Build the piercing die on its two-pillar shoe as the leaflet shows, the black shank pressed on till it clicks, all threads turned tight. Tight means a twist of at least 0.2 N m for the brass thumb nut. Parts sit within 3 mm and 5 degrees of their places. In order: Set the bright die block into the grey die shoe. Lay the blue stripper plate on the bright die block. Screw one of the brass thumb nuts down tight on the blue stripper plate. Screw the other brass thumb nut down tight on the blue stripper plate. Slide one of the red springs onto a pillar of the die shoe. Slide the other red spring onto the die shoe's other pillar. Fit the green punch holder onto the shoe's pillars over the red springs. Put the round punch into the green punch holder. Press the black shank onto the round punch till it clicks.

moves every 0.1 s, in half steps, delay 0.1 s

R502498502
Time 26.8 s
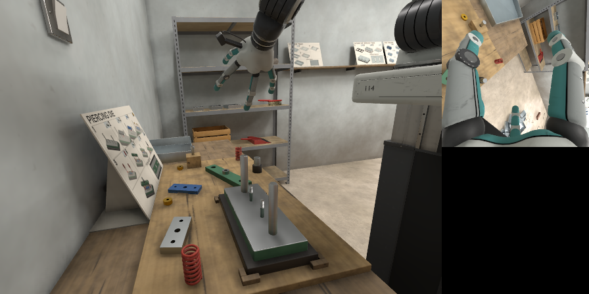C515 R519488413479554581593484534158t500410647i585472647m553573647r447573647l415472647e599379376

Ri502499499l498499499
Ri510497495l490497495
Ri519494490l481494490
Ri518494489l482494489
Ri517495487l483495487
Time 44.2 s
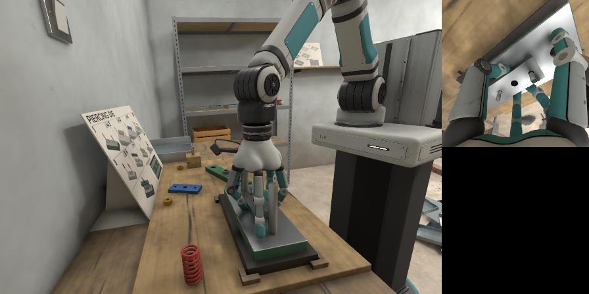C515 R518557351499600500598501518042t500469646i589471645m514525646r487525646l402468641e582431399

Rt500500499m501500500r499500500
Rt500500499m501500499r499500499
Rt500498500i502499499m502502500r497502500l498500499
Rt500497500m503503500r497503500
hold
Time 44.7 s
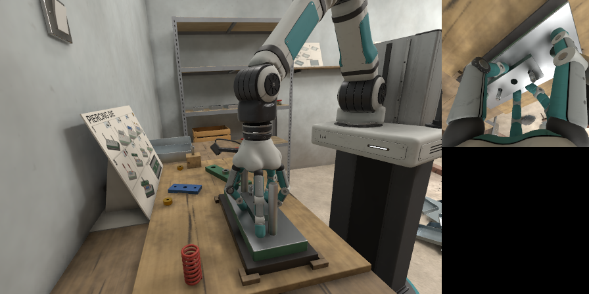C515 R518557351499600500598500518046t500467646i590471645m515526646r485526646l403468642e582431399

R500492504i509497495m503502500r497502500l495498496
R500468504i515495491m503501500r497501500l490497493
R496438508498502500500t500498501i515495490m504502501r496502501l493498494
R486408516494508506500i512496491r496502501l489496491
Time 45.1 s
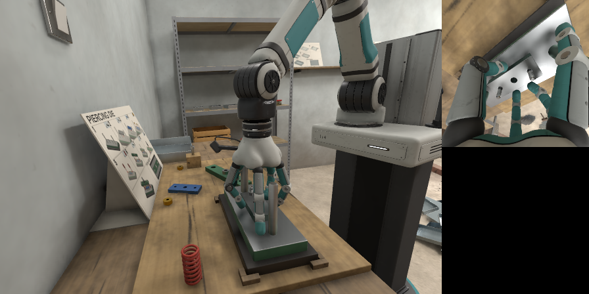C515 R518554351500600500598500518053t500464646i599468640m519529646r482529646l399467639e583430400

R475392529488518514500t500498500i508497493m503502500
R467398539477532529500
R461418547467544539500i503499497
R460438551463546543500l497499497
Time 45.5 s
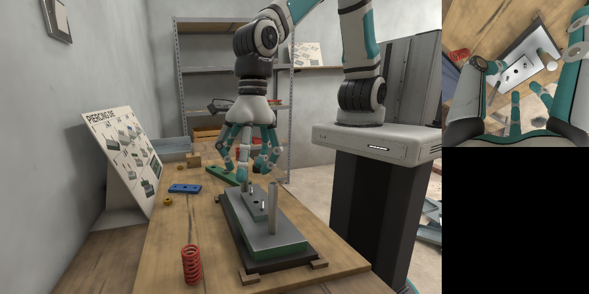C515 R512533356487599491599514503059t500462646i611464631m522531646r478530647l390464632e595421411

R456452551461546543500
R452466554459548539500
R446476558459550531500
R438490562461554517500
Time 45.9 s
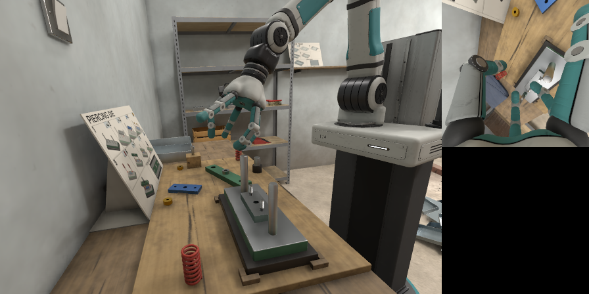C515 R501522367452584475584537462060t500462646i612464629m522531646r478530647l389464631e609416422

R432504566464558503500
R430522568466560493500
R432534566467558483500
R440544560475556471500
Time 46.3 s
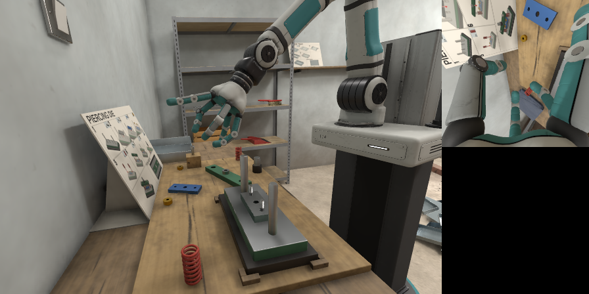C515 R487522380437574477557525422060t500462646i612464629m522531646r478530647l389464631e605417423

R448552552483554459500
R455560541488552450500
R461564533492550446500
R467570527498548444500
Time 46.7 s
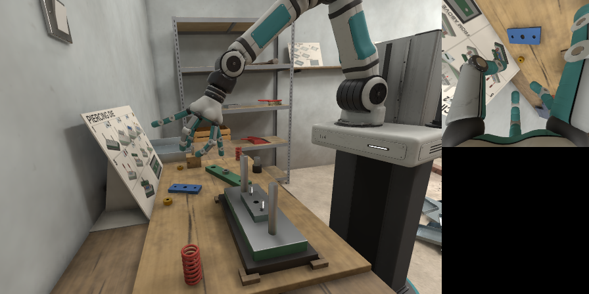C515 R475534391454588488523499403060t500462646i612464629m522531646r478530647l389464631e587423420

R473576523502544446500
R481580519503540454500
R488580512503536464500
R496562506503524478500
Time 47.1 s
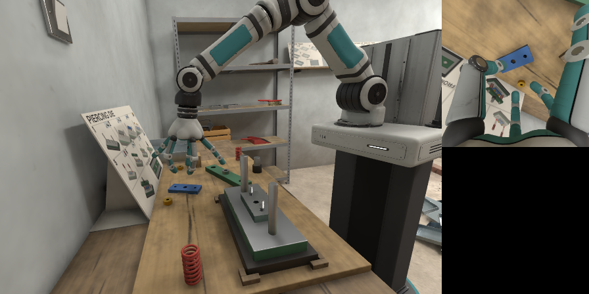C515 R470551396489599498488497401060t500462646i612464629m522531646r478531647l389464631e563439417

R500540502502510490500
R502518502
hold
hold
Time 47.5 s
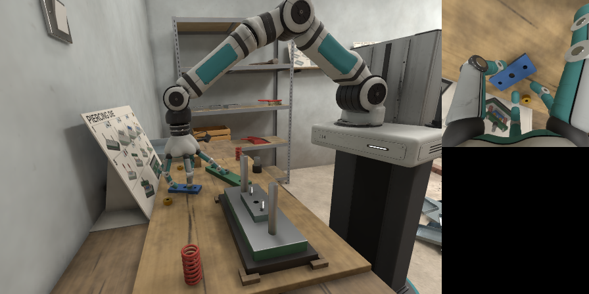C515 R469561397500600500476500403060t500462646i612464629m522531646r478531647l389464631e555447415

R500498500
hold
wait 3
R502510502
R502522502
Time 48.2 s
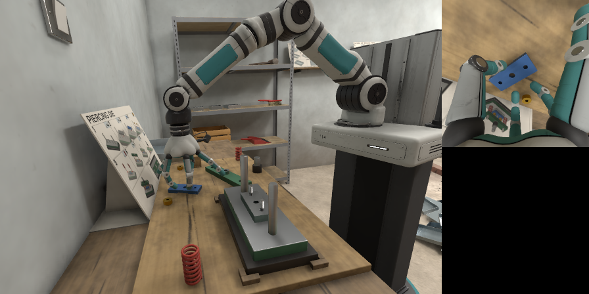C515 R469562397500600500477500403060t500462646i612464629m522531646r478531647l389464631e555447415

R502526502
R500518502
R500508502
R502502500
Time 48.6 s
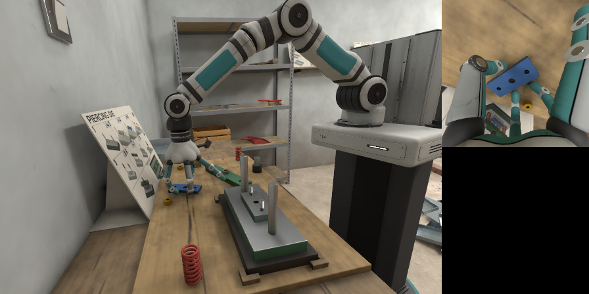C515 R469566397500600500477500403060t500462646i612464629m522531646r478531647l389464631e554449415

hold
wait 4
Rt500503500m499498500r502497500
Rt500506500m497495500r504494500
Rt500509501m495493501r506492500
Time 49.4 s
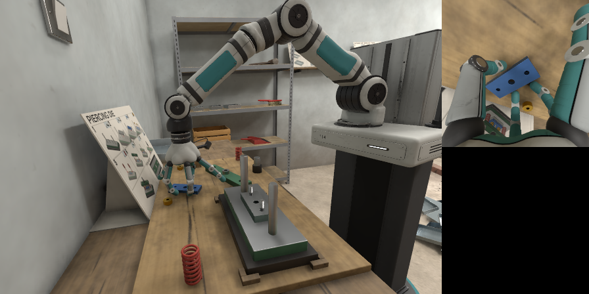C515 R469567397500600500477500403059t500463646i612464629m522531646r478530647l389464631e554449415

Rt500504500m494492500r503495499
Rt500500499m497496500r500499500
Rt500504499m499498499r502497499
Rt500510496i498501502m497496497r505493497l500501500
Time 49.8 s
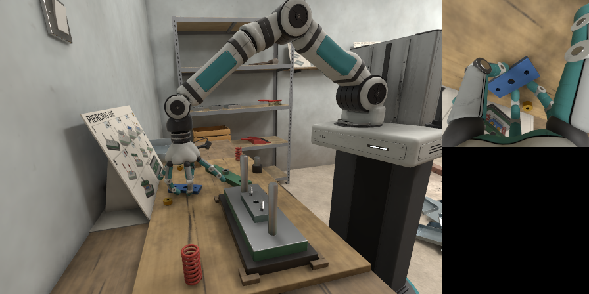C515 R469567397500600500477500403047t500467647i612464629m518525647r482526647l389464631e554449415

Rt500515495i496501504m495492496r507489495l504501503
R502484502500502502500t500515494i494502505m494490496r507488495l506502505
R502458502498504506500i494502505l506502505
R506426498494510516500i494502505l503501503
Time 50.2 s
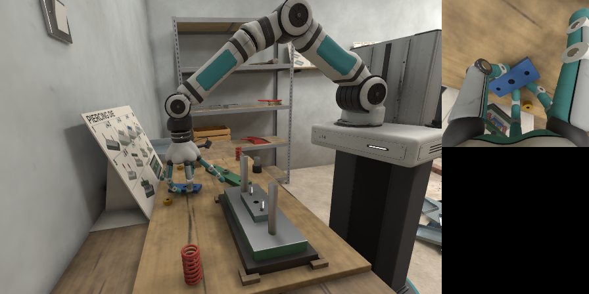C515 R469565397499600500476500403043t500470647i608465633m516525646r484524647l397466637e554449415

R512398494491518530500i494502505m496490496r504489495l502501501
R518386489487524542500i494502504
R524392485481526549500i494502504m497490496l503501502
R529400481477526549500i493502504l506502503
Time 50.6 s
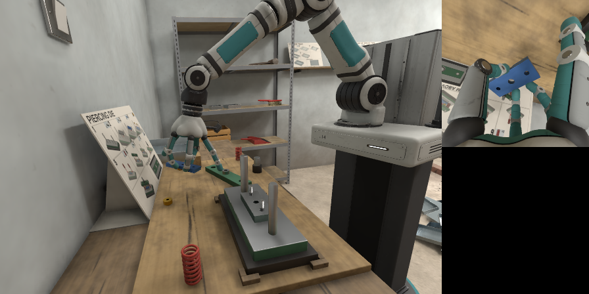C515 R471544395474596494464484408043t500469647i600467639m517524646r484524646l400468639e570433418

R535402473470526551500i493502504
R541402465463528549500i493502504r503489496l504501502
R553404456459528535500i494502503l505502503
R560410446459528517500
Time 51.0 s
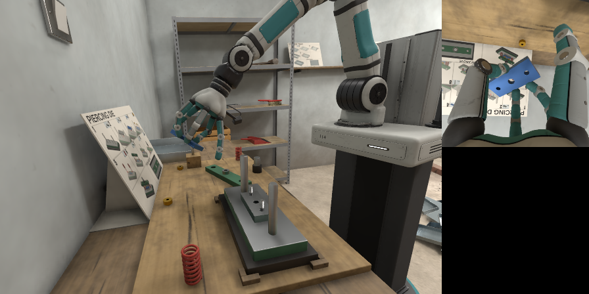C515 R478523388439577482458449425043t500469647i593470643m517524646r484524646l406469643e596420422

R568426434458526499500
R576444424461524483500
R582466417469526465500m498490496r502488496l501500500
R581484415480526449500
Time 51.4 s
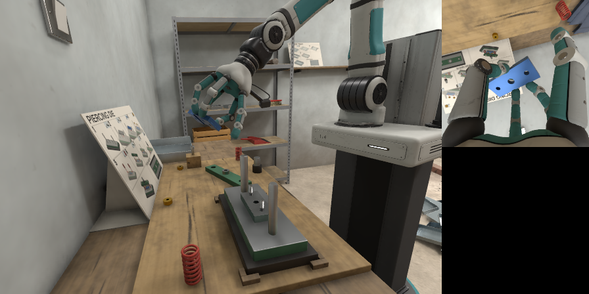C515 R494509372437573473443433453043t500469647i590471645m517524646r484524646l410471645e614416426

R577496416494526438500
R574510420506526434500
R562542432518526433500
R546576447524526439500
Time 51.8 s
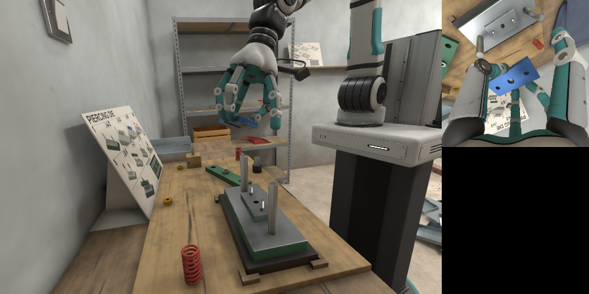C515 R511510355470593482411465470043t500469647i590471645m517524646r483523647l411471645e611416422

R525602469525522451500
R510612490521516465500m500490496r502489495
R504600500511510482500
R504580502
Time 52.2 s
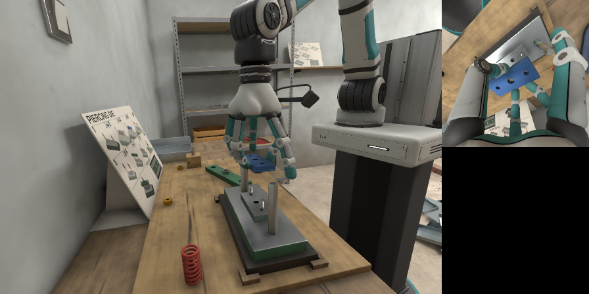C515 R516533349500600500402500482043t500469647i590471645m517523646r483523646l411471645e591424406

R502554504
R502534504
R500514502
hold
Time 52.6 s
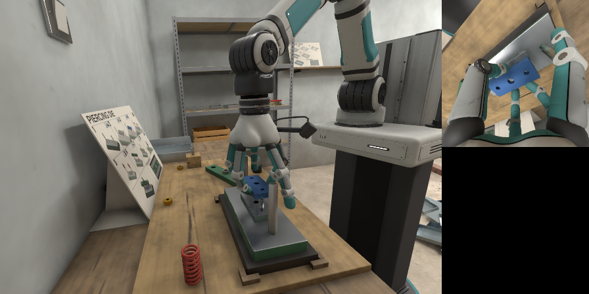C515 R517545349501600501402501482043t500469647i590471645m517523645r483523646l411471645e586428402

R500496502t500516493m500490497r501488496
hold
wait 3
R500496502506498500500
R498498500512496498500
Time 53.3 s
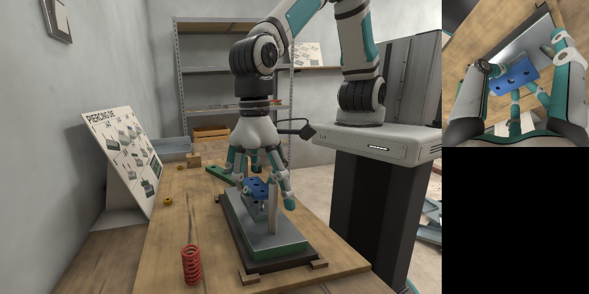C515 R517545349500600500402500482043t500469647i590471645m517524646r483523646l411471645e585428401

hold
Rm501490497r500488496
hold
hold
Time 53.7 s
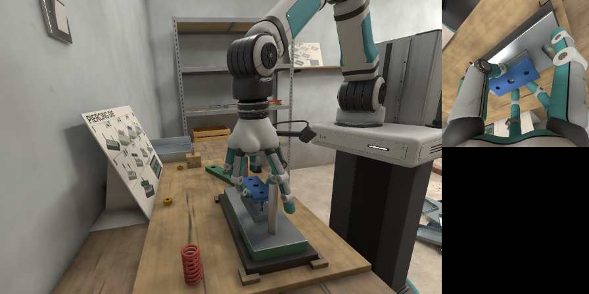C515 R516545349502600506402503481043t500469647i590471645m517523646r483523646l411471645e584430399

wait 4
R500498500
R500502500
R502504502m502490498
R502506504
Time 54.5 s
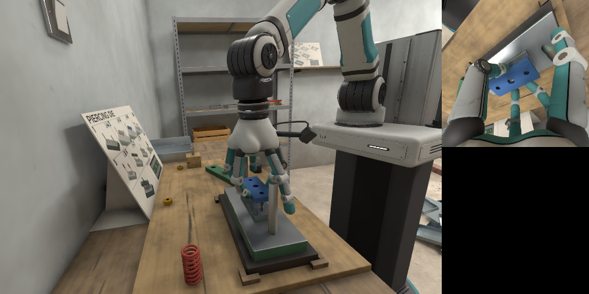C515 R516546348501600506402503481043t500469647i590471645m517523646r483523646l411471645e584430399

R502508504
hold
hold
R500496502
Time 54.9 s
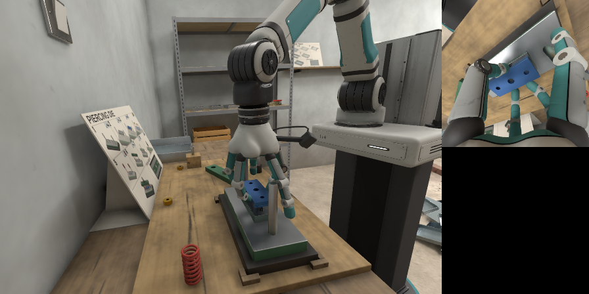C515 R516548349502600506402503481044t500469647i590471645m518523646r483523646l411471645e583430399

hold
hold
Rr499488496
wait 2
R502506502
R502516502496500500500
R502518504492500502500
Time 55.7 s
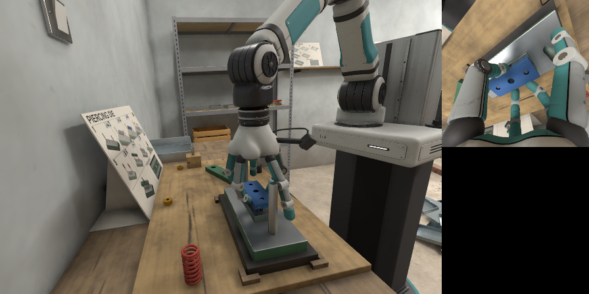C515 R516549349501600505402502481044t500469647i590471645m518523646r483523646l411471645e583431398

R502514506490502502500
R502506506
R502506504498500500500
Rm502490497r498488497
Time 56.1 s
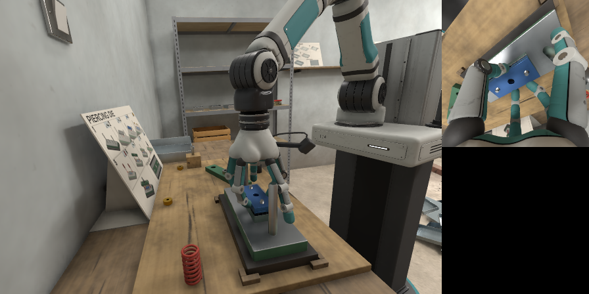C515 R516551349500600500402500481043t500469647i590471645m518523646r483523646l411471645e583430399

hold
hold
hold
R500506504
hold
R502506504
hold
hold
R504506504
hold
R502506506
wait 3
R502506504
Rt500517492r498489497
hold
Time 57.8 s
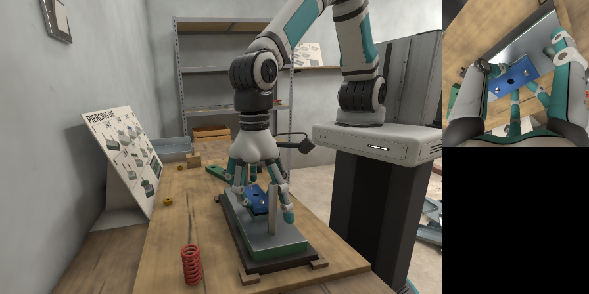C515 R516551349500600500402500481043t500469647i590471645m518523646r483523646l411471645e583430399

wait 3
R500506504
R500506502
R502506502
hold
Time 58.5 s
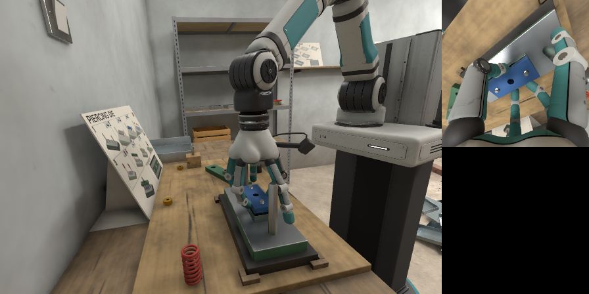C515 R516551349500600500402500481043t500469646i590471645m518523646r483523646l411471645e582430399

R504506504
hold
hold
R502506506
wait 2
R500506506
R502506504
hold
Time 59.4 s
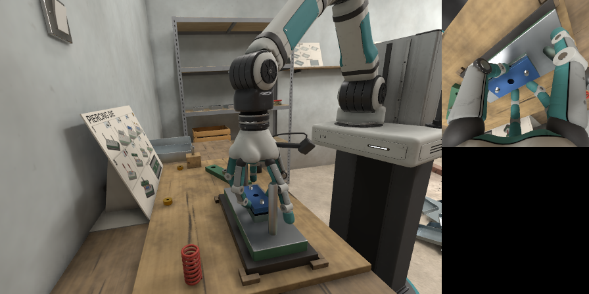C515 R516552349500600500402500481044t500469646i590471645m518523646r482523646l411471645e583430399

R502496502
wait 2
Rt500509497m500495499r500495499
Rt500501500m500499500r500499500
Rt500499500m501500500r499500500
Rm501500500r499500500
Rt500500499m501501499r499501499
Rt500499499m501501499r498501499
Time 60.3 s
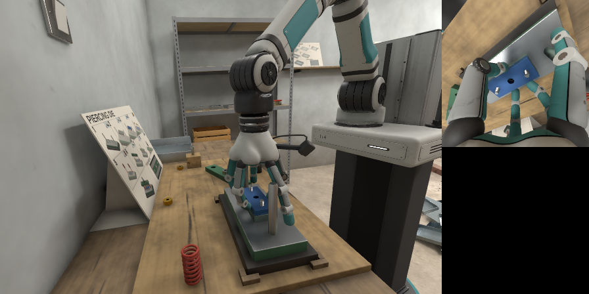C515 R516552349500600500402500481048t500466647i590471645m519525646r482525646l411471645e582430399

Rt500497500m503503500r497503500
Rt500497500
R500478502t500499500i505498497r498503500l495498497
R500452502i514496492m501502500l487496492
R502418504496500506500i516495490l487496492
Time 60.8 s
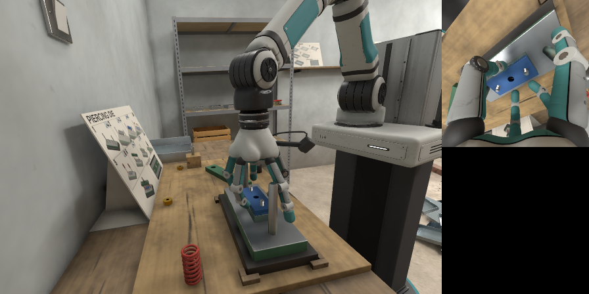C515 R516549349500600500402500481054t500464646i592470643m521528647r479528646l408470644e583430400

R500394504490500512500i518494487m499500500r501500500l482494487
R480402517479500529500t500504500m496496500r503497500
R451432534467500547500t500507500m495493500r505494500
R431466544466502557500t500510500m497496500r505492500
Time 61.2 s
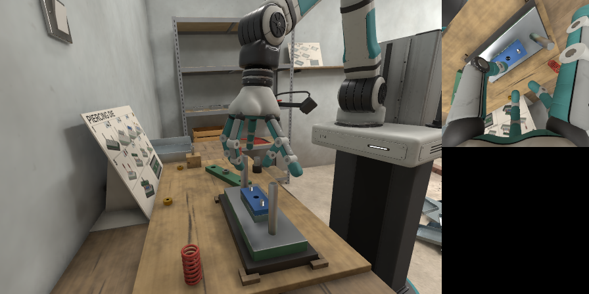C515 R512530351484598489403482482050t500466646i612463630m519527647r481527646l389464631e594422409

R419490546470502559500t500505500m497496500r502496500
R410502551480504553500m499499500
R400504555489506540500t500503499i499501501m497496499r502498499l501500501
R396512557499504524500t500501500i500501500m499499500r501499500l499500500
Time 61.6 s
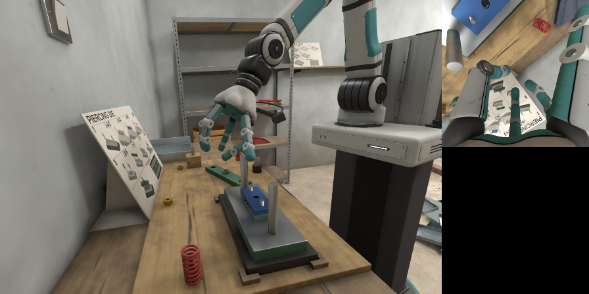C515 R493527360447580472418443491038t500473646i613463629m516522647r484522646l388463629e601419417

R394524557506504510500t500502499m499498499r501499499
R402540551514506490500t500506498i497501503m496495498r503495498l504501503
R415550541521504465500t500499500i500499499m499500500r500501500l501500500
R431556534525502453500t500503499i498500501m498498499r502498499l499500499
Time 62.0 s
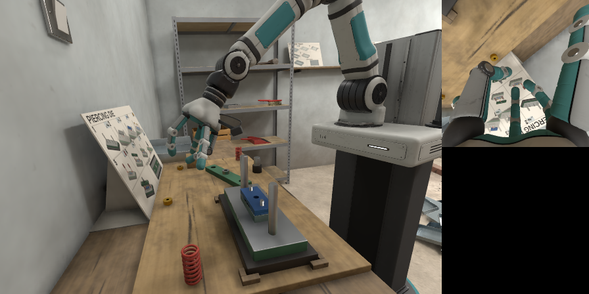C515 R472533371447582479417445490030t500478645i612464630m514519645r486519645l391464633e587424415

R447558526521502451500t500497502i501499499m501502502r499501502l495499496
R459560519519502451500t500502500i503499498m499499500r500499500l496499496
R469564517517502455500t500506497i501500499m497495497r503495498l500500499
R476572513515502460500t500499501i503499498m501501501r500501501l498499498
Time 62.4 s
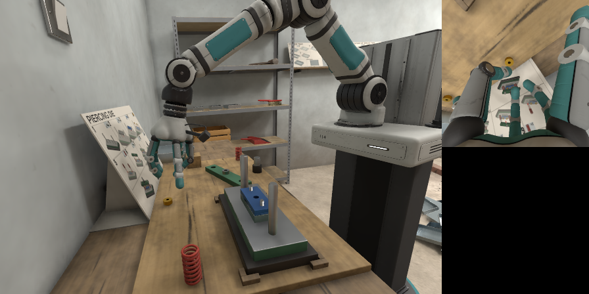C515 R461547377481598494403480485030t500477646i611464631m513519646r486519646l389464631e564440410

R486566508509500470500t500496502
R494550504506500484500m503503502
R500528502
R504510500500500500500
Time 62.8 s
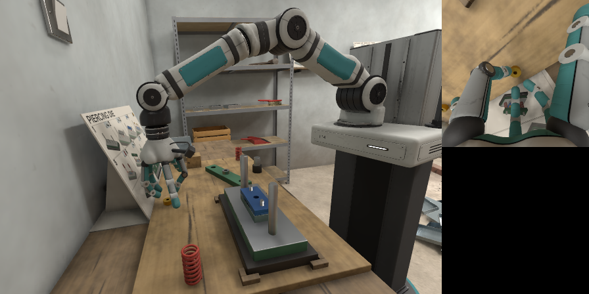C515 R459560378500600500401500485033t500475647i612463630m514520647r486520647l387463629e549458407

hold
hold
R500498502
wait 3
R502512502
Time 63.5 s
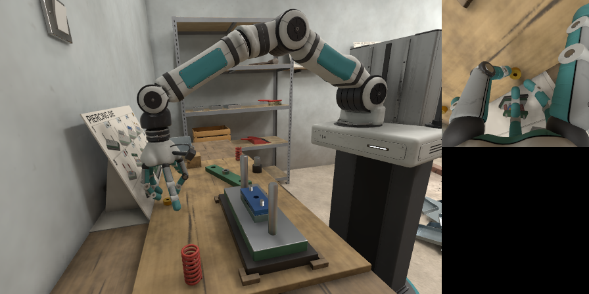C515 R459561378500600500401500485033t500475647i612463630m515520647r486520647l387463629e549459406

R502526502
R500528502
R500520502
R502510502
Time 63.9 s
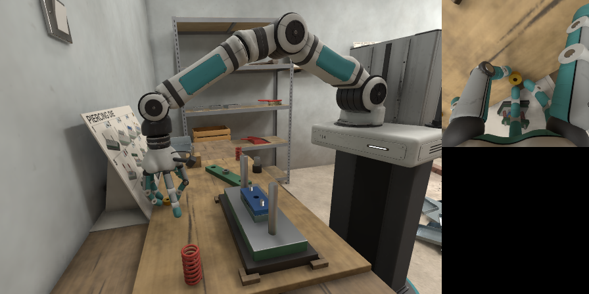C515 R459566378500600500401500485033t500475647i612463630m515520647r486520647l387463629e548461406

hold
R502498500
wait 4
Rt500504500m497497500r502496500
Rt500505500m497496500r503495500
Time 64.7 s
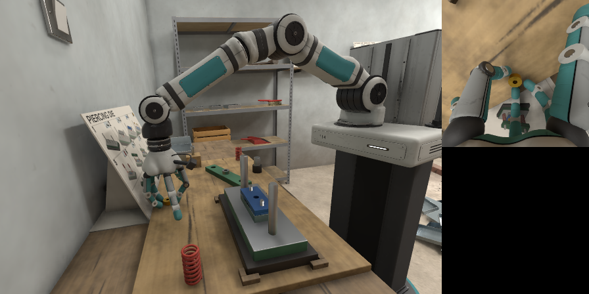C515 R459567378500600500401500485033t500475647i612463630m515520647r486520647l387463629e548462406

Rt500506500m497496500
Rt500502499m498498499r502498499
Rt500507497i499501501m496494497r504494497l502501502
Rt500513493i496501503m493491494r507490494l505502504
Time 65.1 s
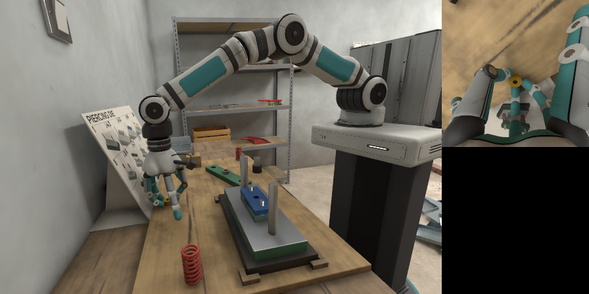C515 R459567378500600500401500485024t500480647i612463630m512516647r488516647l387463629e548462406

Rt500513493i493502506m493491494r507489493l506502505
Rt500513493i493502505r507489493l506502505
R502482502498500502500i496502503m493491495l506502505
R504454502496500508500i498501502l506502505
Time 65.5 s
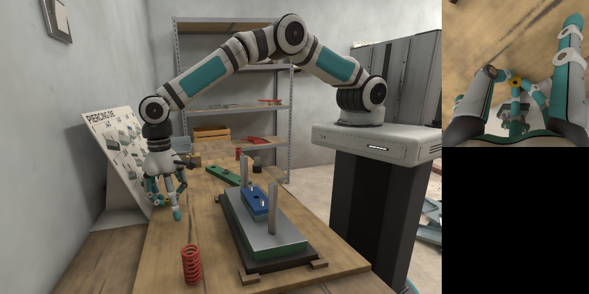C515 R459567378500600500401500485020t500482646i603466638m510514645r490515646l393465634e548462406

R510432500495498520500t500513493l506502504
R518420495491498532500i501500499m493491494r507488493l506502504
R524416493487498540500l506502504
R528416489483496545500i498500501l507502504
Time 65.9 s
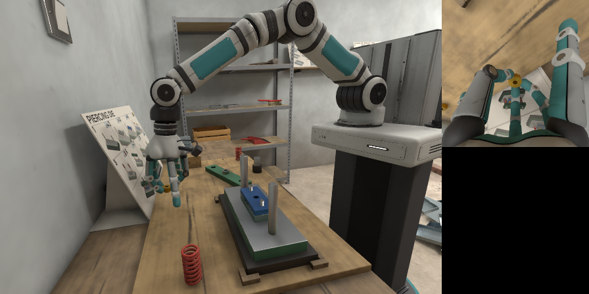C515 R460554377486599496402485484019t500482646i600468640m510514646r489515646l401468640e557448408

R537418483481496549500t500514492i496501502r508488493
R545420479482496551500
R561418470481494547500i496501502l503501501
R579416460481492539500i496501502l503501501
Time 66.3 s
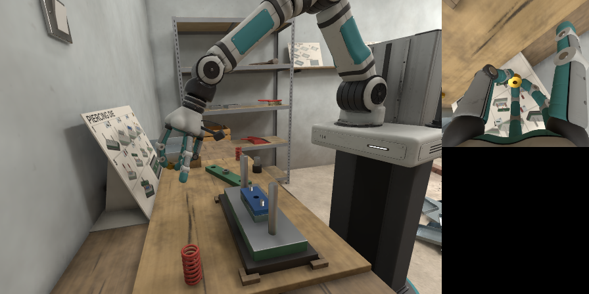C515 R467536373452586483415449486019t500482646i596469642m510514646r489515646l407470643e578428413

R593428451485492522500i496501502l503501501
R602446443488490504500
R606466437501490478500i497501501m493490493
R606482433515490456500
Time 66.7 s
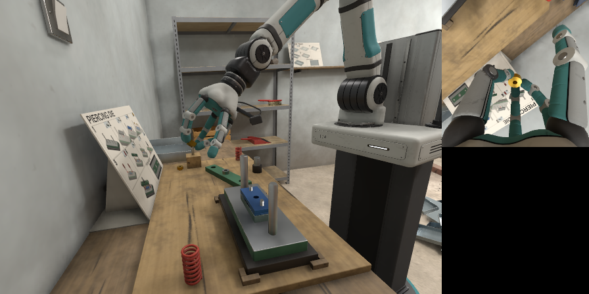C515 R486521362439573470427433488019t500482646i592470644m510514646r489515646l411471645e600419418

R596494437524492443500i498501501
R588502443530494439500
R576528450534496441500
R567564456536496445500
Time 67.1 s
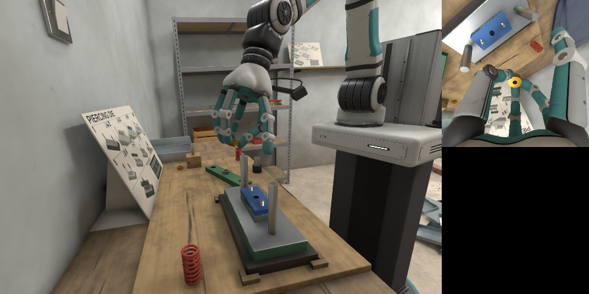C515 R508520349471594481409467476019t500482646i590471645m510513645r489515646l411471645e602419415

R545588471529496457500
R520594487515498478500
R504576502
R502552506m492491494
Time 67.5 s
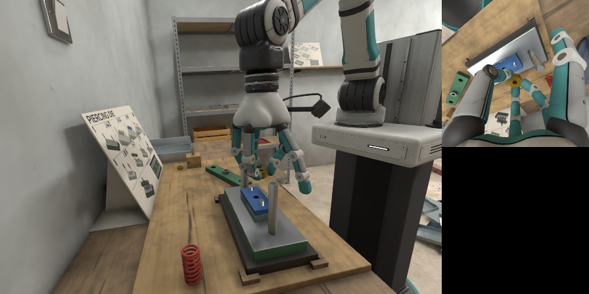C515 R518537342500600500404500470019t500482646i589471645m510513645r489515646l411471645e588427401

R502528504
hold
hold
R500498502
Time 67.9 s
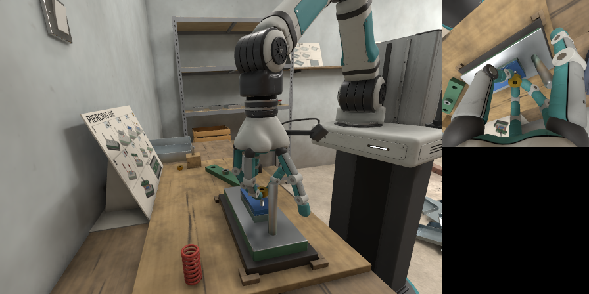C515 R519545342500600500404501470019t500482646i589471645m510514645r489515646l411471645e585429399

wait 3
R502502502
R502506500r507487492
R500506500
R500506502
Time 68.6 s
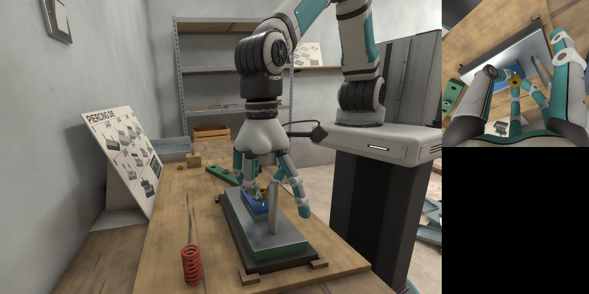C515 R519546342500600500404501470019t500482646i589471645m510514645r489515646l411471645e585430398

R500510504
R502514504
R502510502
hold
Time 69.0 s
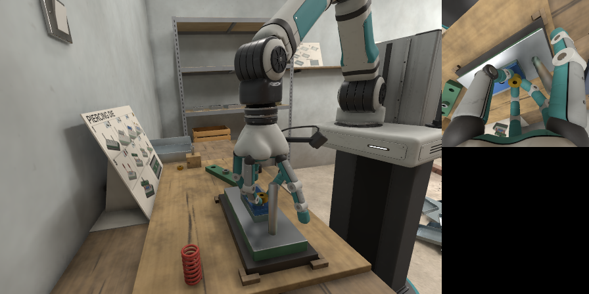C515 R518548342500600500404500470019t500482646i589471645m510514645r489514646l411471645e584430397

hold
hold
hold
R500500502500544500500t500513493m494491495r508489493
R500500502500588500500
